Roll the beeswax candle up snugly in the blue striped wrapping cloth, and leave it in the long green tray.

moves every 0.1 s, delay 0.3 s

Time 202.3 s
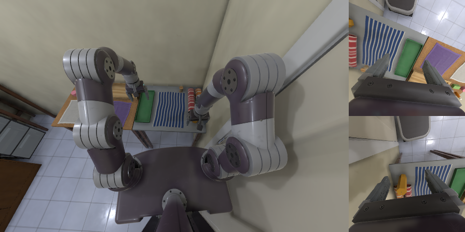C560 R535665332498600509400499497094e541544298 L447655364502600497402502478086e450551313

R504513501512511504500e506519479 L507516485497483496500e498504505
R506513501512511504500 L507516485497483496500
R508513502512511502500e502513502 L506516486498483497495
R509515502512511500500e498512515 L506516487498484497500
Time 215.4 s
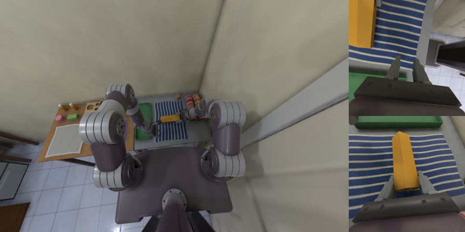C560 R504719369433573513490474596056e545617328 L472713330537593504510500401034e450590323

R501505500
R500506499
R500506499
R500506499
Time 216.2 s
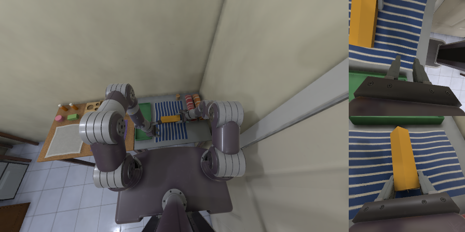C560 R505723370433573513491474596056e546621328 L472713330537593504510500401034e450590323

R499499499
hold
hold
hold
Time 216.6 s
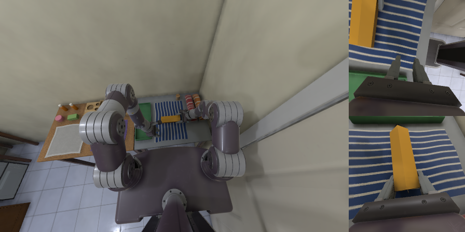C560 R505723370433573513490474596056e546621328 L472714330537593504510500401034e450590323

R500500499500500499524
R500500499500500498500
hold
hold
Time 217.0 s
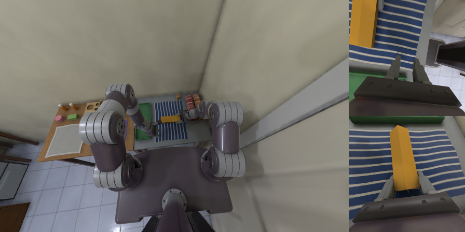C560 R505723370433573514491474596070e546621328 L472713330537593504510500401034e450590323

R501499498
R506487496
R513472495500499499493
R518467487499500497500
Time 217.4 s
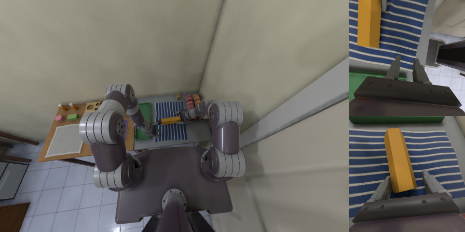C560 R505723370434574513490474596080e545620329 L472714330537593504510500401034e450590323

R519472477496501495485
R517485466493501491500
R515497459491501488486
R513504454490501486500
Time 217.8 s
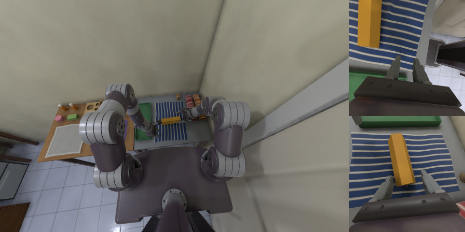C560 R512712365437577512490477597060e548606325 L472713330537593503510500401034e450590323

R513505454490501486488
R512505456491501487500
R511504461492501489500
R507502475495500493500
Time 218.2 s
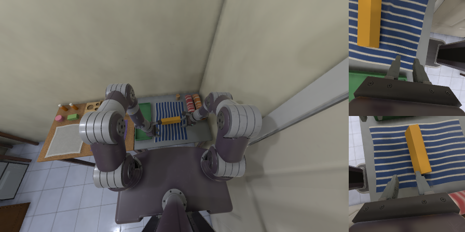C560 R517712350451587504489489599034e546596321 L472713330537593503510500401034e450590323

R503500490
R501500498499500499500
hold
R500499499
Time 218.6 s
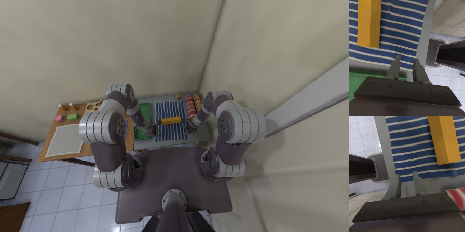C560 R521713337462592497489499599034e545593320 L472713330537593504510500401034e450590323

R500500497 L500501497
R501505492 L498510489
R501512487 L496520481
R501518483 L496525482
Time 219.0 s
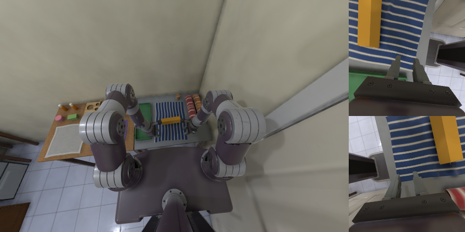C560 R521714337463593496490500599034e545594320 L472714329537593504510500401034e450590323

R502522482 L498525489
R502521488 L499517495
R501517495 L500507498
R500510498 L500502499
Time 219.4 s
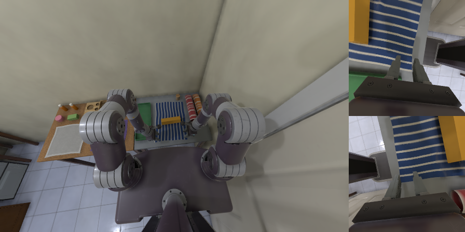C560 R522721331463593496489500599034e545600318 L471723323538593503510499401034e449600322

R500504499500500499500 L500501499
R500501499 L500501499
R500501499 L500501499
R500502499 L500501499
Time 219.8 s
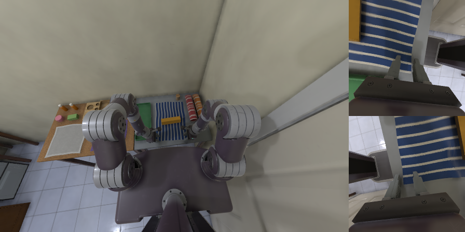C560 R522726329463593496489500599034e545605317 L470726323537593503510499401034e449602321

R500502500 L500501500
L500502500
R500502500500500500492 L500502500500500500491
R500502501 L500500501
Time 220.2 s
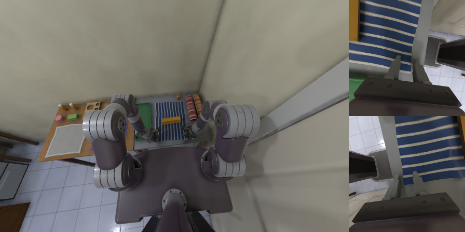C560 R522727330463593496489500599034e545605318 L470727323537593503510500401034e449603321

R500501502499500500485 L500499502500500500488
R500501502 L500499502
R500502502500500500492 L500500502500500500493
R500502502 L500500503
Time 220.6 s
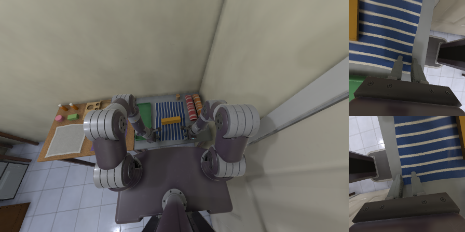C560 R522727330463593496489500599017e545605318 L470727324537593503510500401017e449604322

R499501502500500500495 L500500503500500500491
R499501503 L500499503
R500501503 L500499502
R500502503 L500501502
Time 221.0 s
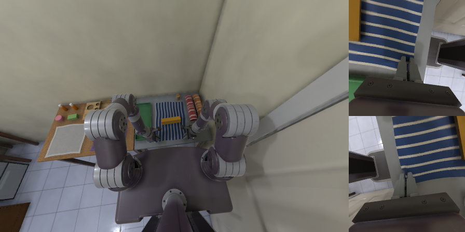C560 R522727332463593496489500599002e545606319 L470727325537593503510499401000e449604323

R500502502 L500501502
R499501502
L500501501
hold
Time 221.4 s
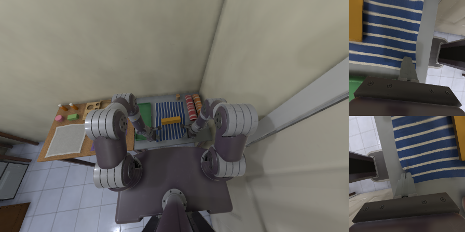C560 R522727333463593496489501599002e545606320 L470728326538593503510499401000e449604323

hold
hold
L500498499501500500510
L500493498501500500508
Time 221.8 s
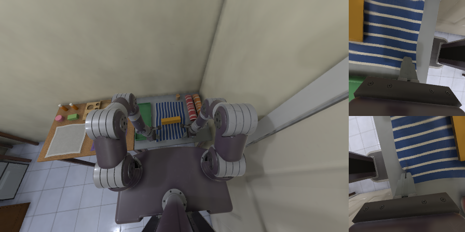C560 R522727333463593496489500599002e544606320 L470728327537593503510499401000e449604324

L500488496500500500521
L500490493500500500500
R500501499 L501496492501500500510
L501503494
L500506496
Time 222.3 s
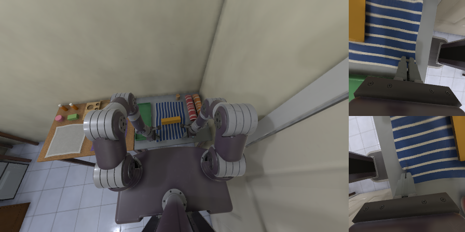C560 R522727333463593496489500599002e545606320 L470724325537593504510500401028e449601322

L500506497
L500503499
L500501499
L500501499
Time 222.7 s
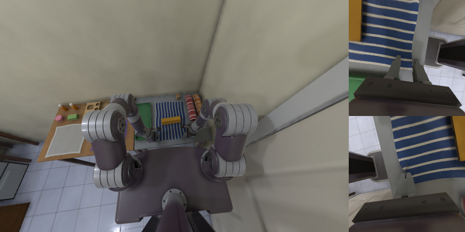C560 R522727333463593496489500599002e545606320 L470726323537593504510501401034e449603321

L500502499
L500502500
L500501500
L500501500
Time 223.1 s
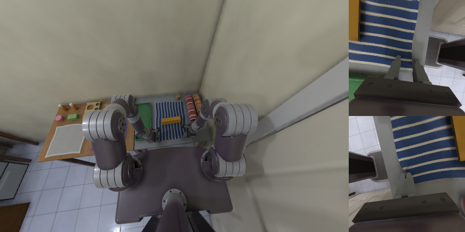C560 R522727333463593496489500599002e545606320 L470727323537593504510501401034e449604321

hold
L500501500
L500502500
L500501500500500500490
L500501501500500500490
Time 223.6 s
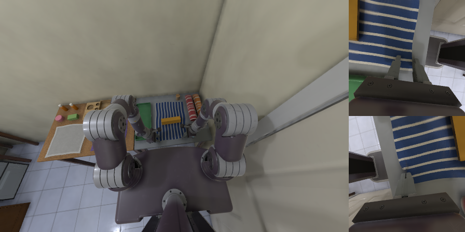C560 R522727333463593496489500599002e545606320 L470728324537593504510500401034e449604321

L500502502500500500490
L500501503500500501490
L500501503500500501495
L500501503
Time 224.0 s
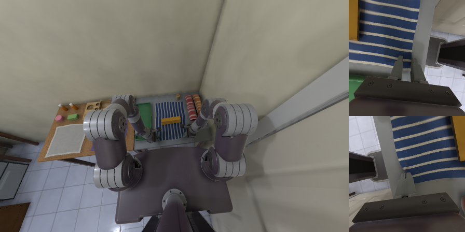C560 R522727333463593496489500599002e545606320 L470728324538593504511500401014e448604322

L500502503501500500495
L500502503
L500501503
L500501504
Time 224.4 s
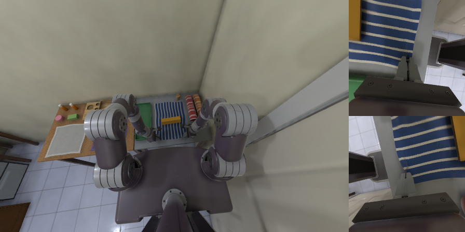C560 R522727333463593496489500599002e545606320 L470728325537593504511500401002e449604322

L500501503
hold
hold
R500490502 L500488503499500499500
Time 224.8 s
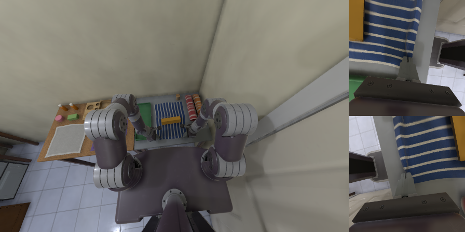C560 R522727333463593496489500599002e545606320 L470728327537593504511501401002e449604323

R500477506500500501500 L500475506
R499467509 L499464509499500499500
R498463511499499500500 L499461512498500500500
R498463516498499500500 L498462519498500500500
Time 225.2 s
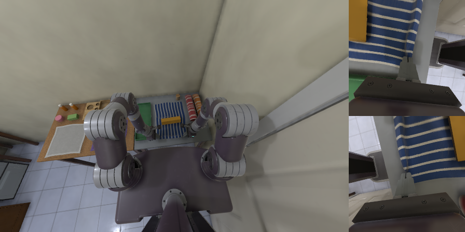C560 R522722334463593496490500599002e545602320 L470723328537593504511500401002e448599323

R498466521 L498467524498500500500
R498470527498500500500 L498472530497500499500
R497474530498500500500e498480520 L497477535497500499500e498489508
R497480533498500500500 L496486538497500500500
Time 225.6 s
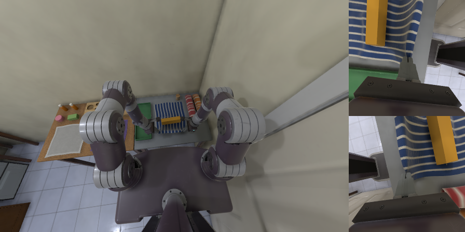C560 R521707341463593495489501599002e544588323 L469708336537593502511497401002e448585326

R496484536498500500500 L496493540498500500500
R496492538498500500500 L497504539497500500500
R496499538498500500500 L497512536497500500500
R496506538 L497519529497500500500
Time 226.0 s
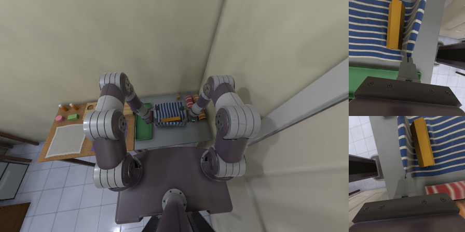C560 R520699355463593491489505599002e543583331 L467702352538592498511493401002e447583330

R497512536499500500500 L498523520498500499500
R497520530498500500500 L499523510498500499500
R498527524498500500500 L500520504498500500500
R499529516499501500500 L500512501
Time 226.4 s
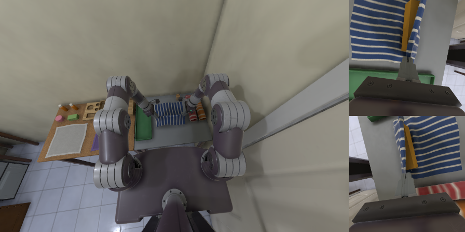C561 R518701371463592488489508599002e542591338 L466710365539592493510488401002e447595335

R499527508499501500500 L500504499
R500524500499500500500 L500500498500499500500
R500519496499500500511 L500499498500499500511
R500511496 L500499499500500500500
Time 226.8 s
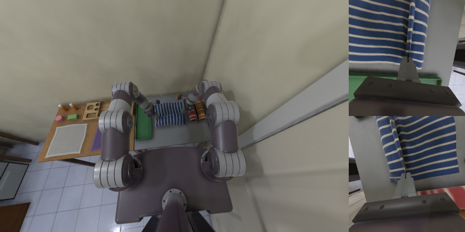C561 R517713379464592484489512599002e542607343 L466716366539592491510486402002e447602336

hold
R500499499500500500500
R500499500500500500509 L500499500500500500509
R500500506 L500500505
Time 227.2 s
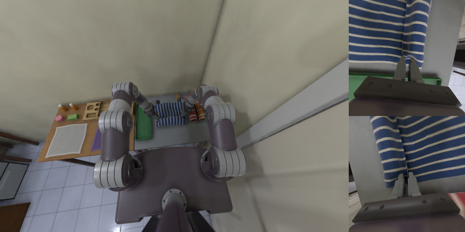C561 R517719378464592483489514598013e542613343 L465715366539592491511486402013e447602336

R499500512 L499500512
R498494517 L499496518501500500500
R498485519501500499505 L498488519503500500500
R500469512503500499500 L500473513508500499500
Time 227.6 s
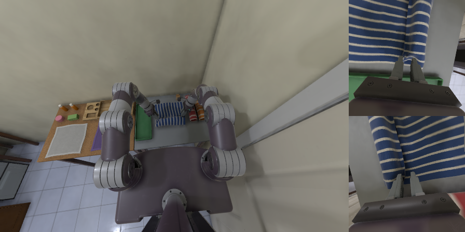C560 R517719382464592483489514598022e542615344 L465716370539592491511485402022e447603337

R503457500505500498526 L504464504513500498515
R510456487505500498500 L514470494515500498500
R516460478506500498527 L525484486516501498532
R519469473505500498500 L533500481516501498500
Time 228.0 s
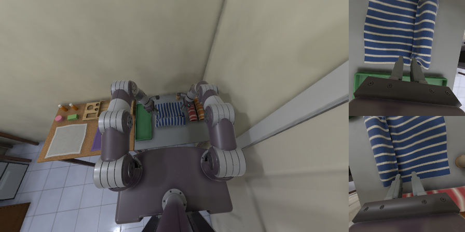C561 R517708385465593487489510599053e542606343 L466707374540592500511496401022e447595335

R518475474504499498514e505477489 L536509479515500498517e522501491
R515481478503499498500e507472485 L536513477514500498500e524509488
R511486483503500498500e505477491 L535513478514500498509e525514483
R506492489 L528510482512500498500
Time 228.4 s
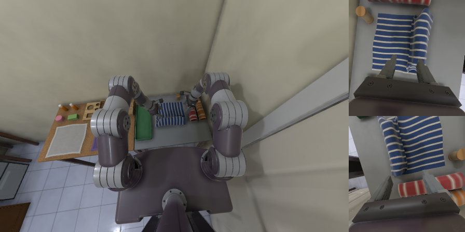C560 R524694377467594494489502599094e545586337 L478705369542588521510518402071e454588331

L520506487509500499500
L511503493505500499500
hold
hold
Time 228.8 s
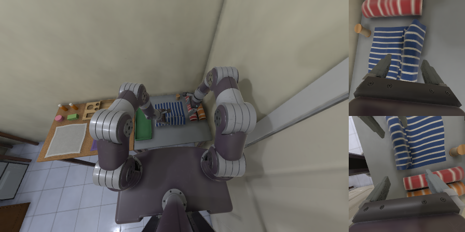C560 R527689373469595497489500599094e546578334 L490708361543583535510534406080e463592324

hold
hold
hold
L502507501
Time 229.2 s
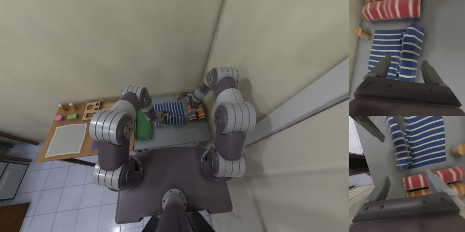C560 R527690373469595497489500599094e546579334 L491709360543583536510535407080e464593323

L504515503501500500497
L505520504
L506521504
L506520503500500500500
L504515502
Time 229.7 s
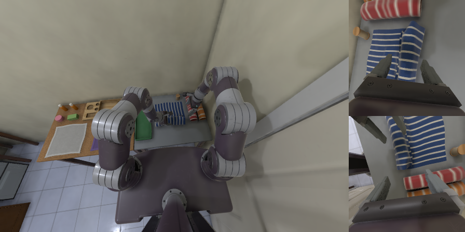C560 R527690373469595497489500599094e546579334 L492713362544582536510536407077e465599325

L501508500
L500502499
hold
L500499499500500500463
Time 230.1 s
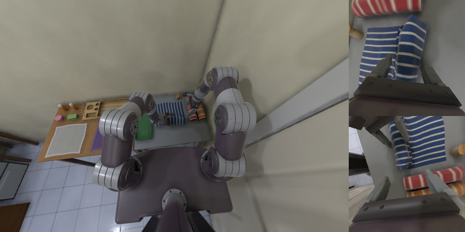C560 R527690373469595497489500599094e546579334 L494721363544582536510535407077e466606325

hold
hold
hold
hold
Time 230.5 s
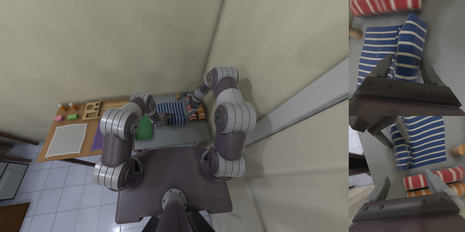C560 R527690373469595497489500599094e546579334 L495721363544582536510535407056e466606325

L500499493
L500498486
L502498476
L503499469
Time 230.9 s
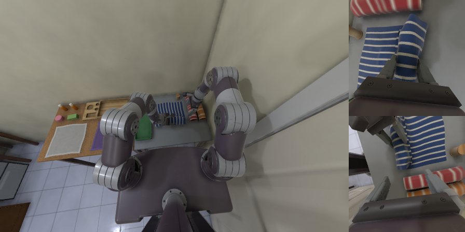C560 R527690373469595496489500599094e546579334 L495721362544582536510536407054e466606325

L503499465
L502499466
L502500473
L501500482499500500500
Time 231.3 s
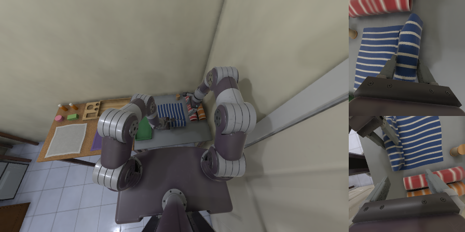C560 R527690373469595496489500599094e546579334 L496721351543582537510536407054e469604321

L501500492491500499500
L501500500483501498500
L499500504480501498500
L498501504479500499500
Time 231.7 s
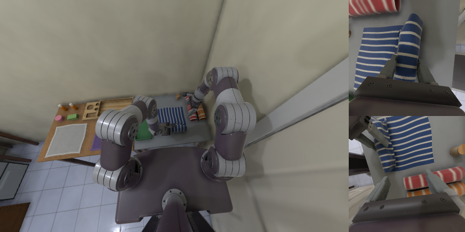C560 R527690373469595497489500599094e546579334 L497721344545584530511528405054e470603320

L499501504479500499500
L499502504479500499500
L499502504479500499500
L498502503481500499528
